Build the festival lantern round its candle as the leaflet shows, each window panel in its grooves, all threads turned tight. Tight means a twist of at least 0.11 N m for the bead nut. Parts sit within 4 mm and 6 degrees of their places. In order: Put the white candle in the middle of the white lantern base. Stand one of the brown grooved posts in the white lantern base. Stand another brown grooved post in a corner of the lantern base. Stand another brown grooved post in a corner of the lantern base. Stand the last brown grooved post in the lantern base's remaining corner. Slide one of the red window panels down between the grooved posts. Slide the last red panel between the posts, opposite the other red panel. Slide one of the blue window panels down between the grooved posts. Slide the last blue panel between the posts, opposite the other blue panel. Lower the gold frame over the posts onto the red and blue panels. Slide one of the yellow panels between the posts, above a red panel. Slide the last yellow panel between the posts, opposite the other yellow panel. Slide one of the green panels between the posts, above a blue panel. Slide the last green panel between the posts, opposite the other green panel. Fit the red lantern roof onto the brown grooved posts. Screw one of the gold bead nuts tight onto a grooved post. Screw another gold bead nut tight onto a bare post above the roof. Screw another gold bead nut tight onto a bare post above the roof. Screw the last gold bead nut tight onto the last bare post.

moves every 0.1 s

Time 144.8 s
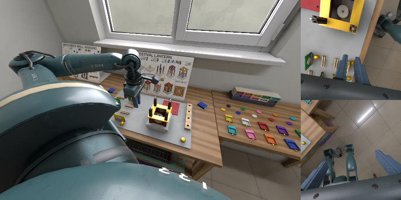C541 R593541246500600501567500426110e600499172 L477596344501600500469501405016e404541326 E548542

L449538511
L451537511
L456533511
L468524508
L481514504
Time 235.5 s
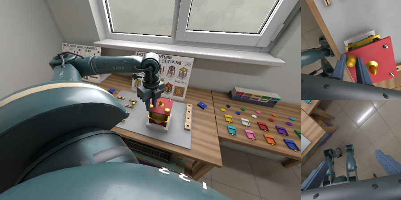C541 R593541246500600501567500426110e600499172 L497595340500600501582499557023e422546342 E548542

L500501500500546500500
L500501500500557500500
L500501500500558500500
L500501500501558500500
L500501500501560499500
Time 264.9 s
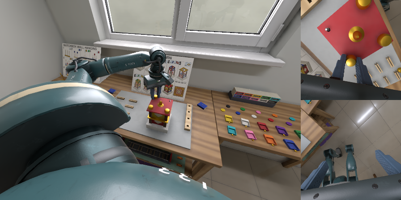C541 R593542246500600501567500426110e600499172 L503596360500600500405500470023e430552345 E548542

L500501500501559499500
L501501500500558500500
L501501500500539500500
L500501500500516499500
L500501500
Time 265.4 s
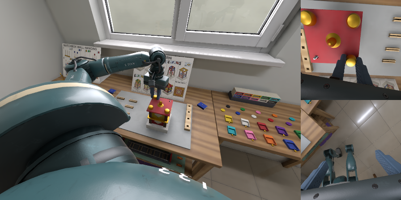C541 R593542246500600501567500426110e600499172 L503596359501600501412500548023e429552345 E548542

hold
L501501500500499500510
hold
hold
hold
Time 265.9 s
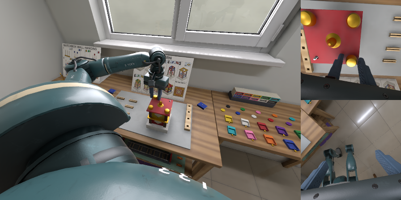C541 R593542246500600501567500426110e600499172 L503596359501600501412500548033e429552345 E548542

L500500500500499500500
L500500500500481500500
L500500500500457500500
L500500500499444500500
L500500500499442500500
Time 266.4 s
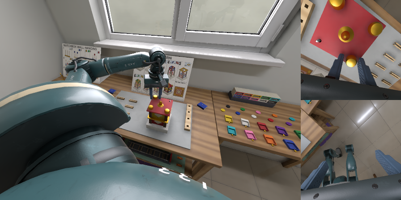C541 R593542246500600501567500426110e600499172 L503596359500600500401501485033e430552345 E548542

L500500500500442500500
L500500500500442500500
L500500500500442500500e498498500
L500500500500443500500
L500499500500442499500
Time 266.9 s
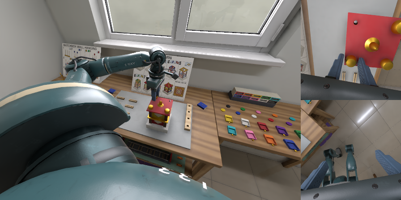C541 R593542246500600501567500426110e600499172 L503596359500600501468501405033e430552345 E548542

L500500500500442499500
L500500500499443500500
L500500500499442500500
L500500500500442500500
L500500500500442500500
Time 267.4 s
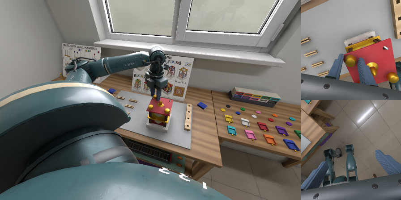C541 R593542246500600501567500426110e600499172 L503596359501600501562500422033e429552345 E548542

L500500500500442500500
L500500500499442500500
L500499500499443500500e499498500
L500500500500442500500
L500500500500442500500
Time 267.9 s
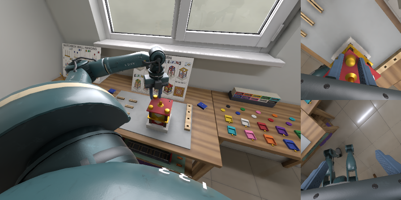C541 R593542246500600501567500426110e600499172 L503596359501600501595499531033e429552345 E548542

L500500500499444500467
L500500500500463500500
L500500500500485500500
hold
L500500500500502500500
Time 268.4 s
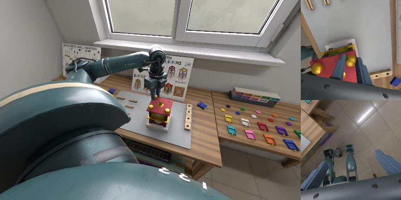C541 R593542246500600501567500426110e600499172 L503596359501600501572499569023e429553345 E548542

L500500500500521500500
L500501500500544500500
L500501500500556500500
L500501500501559500500
L500501500501559500500
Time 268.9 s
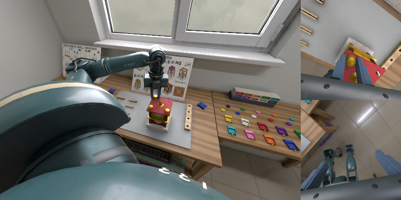C541 R593542246500600501567500426110e600499172 L503596359501600501599499488023e429553345 E548542

L500501500500559500500
L500501500500559500500
L500501500501559500500e498496500
L500501500501559500500
L500501500500559500500
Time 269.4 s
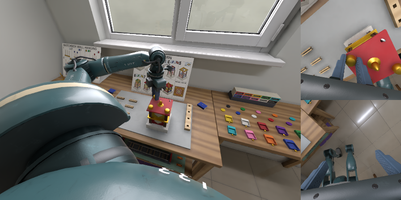C541 R593542246500600501567500426110e600499172 L503596359501600501542500409023e429551345 E548542

L500501500500559500500
L500501500501559500500
L500501500501559500500
L500501501500560500500
L500501501500559500500
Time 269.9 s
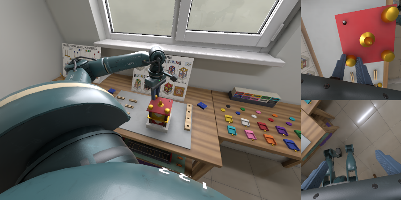C541 R593541246500600501567500426110e600499172 L503596359501600500428500430023e429552345 E548542

L501501501501559500500
L501501501501560500500
L500501500501559500500
L500501500501557499500
L500501500500555500500
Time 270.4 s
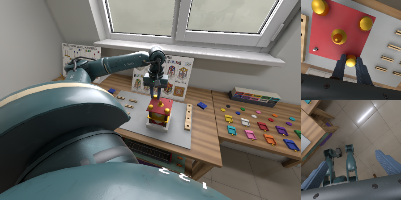C541 R593542246500600501567500426110e600499172 L503596359501600501402501522023e429552345 E548542

L500501500500546500500
L500501500500535500500e499497500
L500501500500520500500
L500501500500508500500
hold
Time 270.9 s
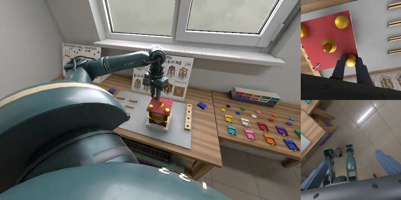C541 R593542246500600501567500426110e600499172 L503596359501600500427500568023e429551345 E548542

hold
L500501500500501500510
hold
hold
hold
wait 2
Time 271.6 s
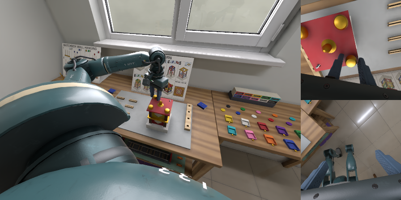C541 R593541246500600501567500426110e600499172 L503596359501600500428500569033e429551345 E548542

L500485501
L500471500500498500500
L496474499500493500500
L491486499500485500505
L482495498500472500500
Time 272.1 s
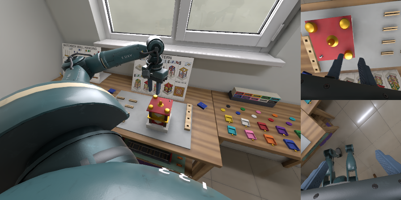C541 R593542246500600501567500426110e600499172 L500586359501600501417501555038e428549345 E548542

L474501496500459500500
L468507495499450500500
L466512495499446500500
L466517495499445500500
L465520495499444500500
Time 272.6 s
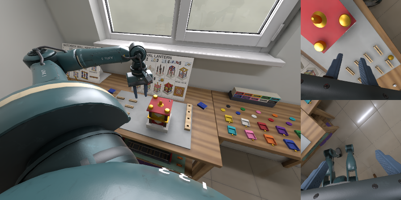C541 R593542246500600501567500426110e600499172 L482592357501600501407501462038e412540334 E548542

L465521495500445500500e474478473
L465521495500444500500e479481474
L466521496500444500500
L466521496499445500500
L465522495499444500500
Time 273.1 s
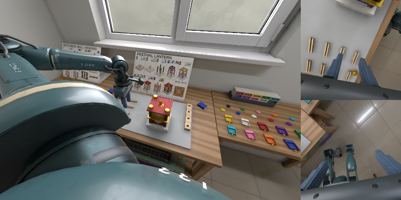C541 R593542246500600501567500426110e600499172 L463604354501600500488500401038e400528320 E548542

L465522495500444500500e489485478
L465521495500444500500e491488480
L466521495500445500500e493490483
L466521496500445501500
L467521496500445500500
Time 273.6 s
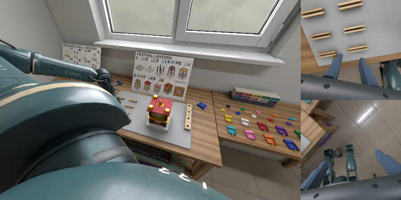C541 R593542246500600501567500426110e600499172 L444616351500600501581500441038e396521310 E548542

L468520495500448500500
L471517496500454500500e497497491
L479513498500466500500
L487508499500479500500
L494503499500490501500
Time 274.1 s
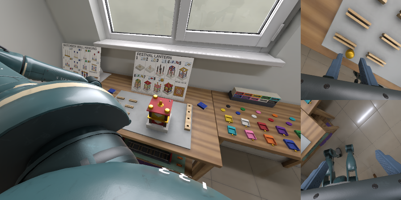C541 R593542246500600501567500426110e600499172 L432623350501600501600499501038e395519306 E548542

hold
hold
hold
L500504500
L500509500
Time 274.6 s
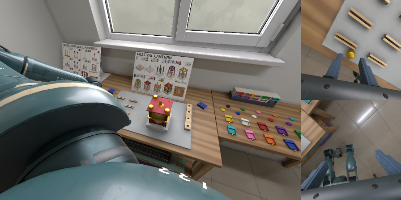C541 R593542246500600501567500426110e600499172 L432624350500600501600500503038e395519307 E548542

L500516501
L500520501
L499516500
L500509500500500500462
L500504500
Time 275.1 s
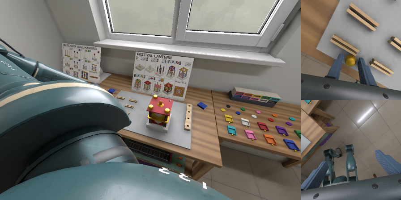C541 R593542246500600501567500426110e600499172 L432632350500600501600500503034e397522312 E548542

L500502500
L500501500
hold
hold
L500497500
L500493500
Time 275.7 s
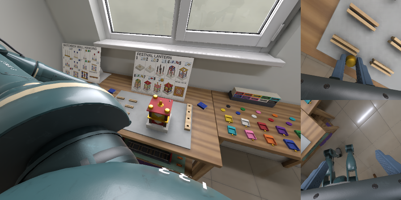C541 R593542246500600501567500426110e600499172 L431632350500600501600500503024e397522312 E548542

L500485500
L501478500
L507474500500499500500e495494486
L516473500500498500500
L530472500500495500500
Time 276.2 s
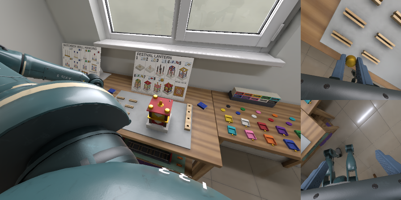C541 R593541246500600501567500426110e600499172 L436619350500600501600500506024e395519306 E548542

L542472501500493500500
L551472500499492500500
L556473500499491499500
L558472501500491499500
L557472501500491500500
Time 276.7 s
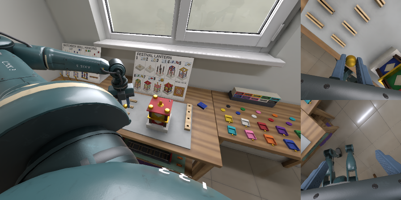C541 R593541246500600501567500426110e600499172 L466603350500600501598500522024e399525317 E548542

L557473500500491500500
L558473501500491500500
L558473501500491500500
L558473501500491499500
L558477501500491499500e562531536
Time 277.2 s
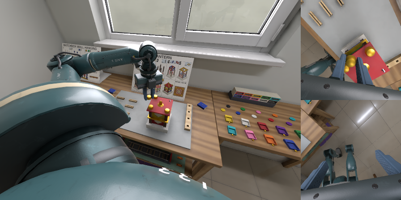C541 R593542246500600501567500426110e600499172 L497587350501600500592499538024e420546341 E548542

L557482501500491500500e565523529
L554489500500492500500e560513521
L548499499500492500500e548500514
L535510500500494499500e530497507
L522519501500497499500e515503502
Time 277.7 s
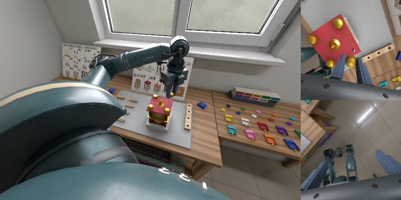C541 R593541246500600501567500426110e600499172 L522586351500600500586500550024e449551351 E548542

L509521500e504505500
L502517500
L500508500
L500503500
hold
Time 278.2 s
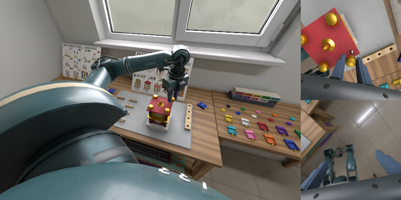C541 R593541246500600501567500426110e600499172 L524592351501600500586499551024e450553351 E548542

hold
L498500503
L496500506
L496500507
L497501505
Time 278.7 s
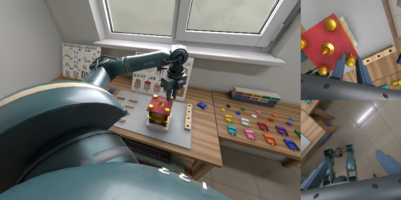C541 R593541246500600501567500426110e600499172 L522592353501600500586499551024e449553351 E548542

L498503503
L499504501500498500500
L500504500500492500500
L500504500500485500500
L500504500500481500500
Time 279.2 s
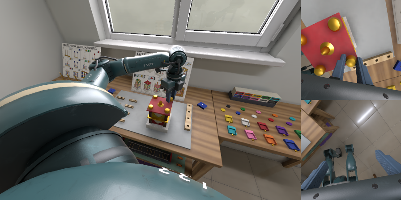C541 R593541246500600501567500426110e600499172 L522594354501600500579499561024e448554351 E548542

L500503500500481500500
L500503500500486500500
L501503500500491500500
hold
hold
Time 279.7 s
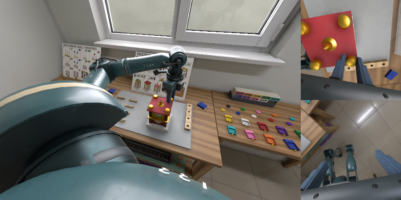C541 R593541246500600501567500426110e600499172 L522595354500600500563500577024e448554351 E548542

L500503500500525499500
L500502500501550499500
L500502500501559500500
L501502500501560500500
L501502500500560500500
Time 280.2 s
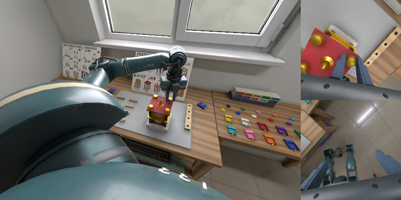C541 R593541246500600501567500426110e600499172 L522595353501600500600499496024e448554351 E548542

L501502500500560500500
L500502500501560500500e497497500
L500502500501561499500
L500503500500560500500
L500503500500560500500
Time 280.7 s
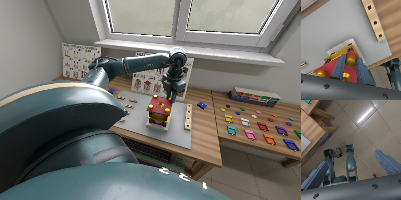C541 R593542246500600501567500426110e600499172 L522595353501600500540500408024e448553351 E548542

L500503500500560500500
L500503500501560500500
L500503500501561500500
L500503500501561500500e498497500
L500503500500560500500
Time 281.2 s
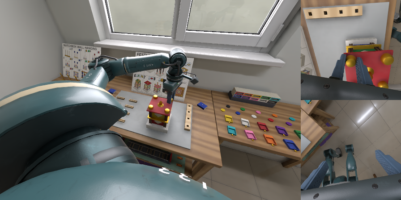C541 R593542246500600501567500426110e600499172 L522596353501600501434501425024e447553351 E548542

L499503500500560500500
L499503501501560500500
L500503501501561500500
L500503500501560500500
L500503500501556500500
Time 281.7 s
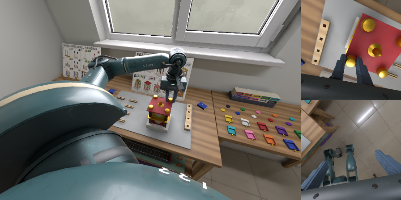C541 R593542246500600501567500426110e600499172 L522596353501600501401501515024e447552351 E548542

L500503500500535500500
L500503500500513500500
hold
hold
L500500500
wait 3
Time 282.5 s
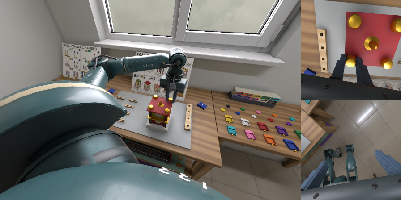C541 R593542246500600501567500426110e600499172 L522596353501600501411501545024e447552351 E548542

L500500500500500500510
L500500500500500500509
hold
hold
L500500500500498500500
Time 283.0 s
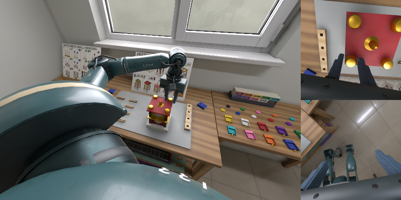C541 R593542246500600501567500426110e600499172 L522596353501600501410501545033e447552351 E548542

L500501500500481500500
L500502501499458500500
L500502501499445500500
L500500500500442500500
L500499500500442500500
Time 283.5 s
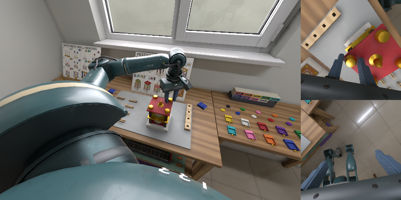C541 R593542246500600501567500426110e600499172 L522596353501600501408501461033e447553351 E548542

L500499500499442500500
L500500500499443500500
L500500500500443500500
L500500500500442500500
L500500500500442500500e498499500
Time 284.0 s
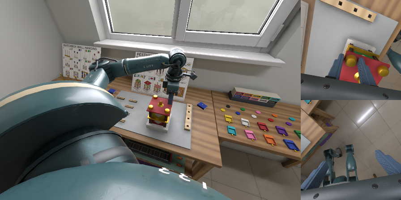C541 R593542246500600501567500426110e600499172 L522596353501600500493500400033e447555351 E548542

L500500500500442500500
L500499500500443500500
L500499499499442500500
L500499500499442500500
L500500500500442500500
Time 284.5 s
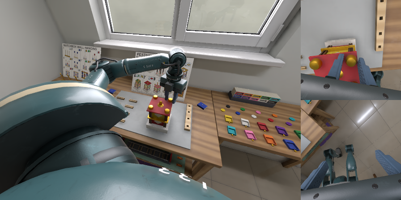C541 R593542246500600501567500426110e600499172 L522596353501600500586500448033e448555351 E548542

L500500500500442500500
L500500500500442500500
L500500500500442500500e499500500
L501499500500442500500
L500499500499444500467
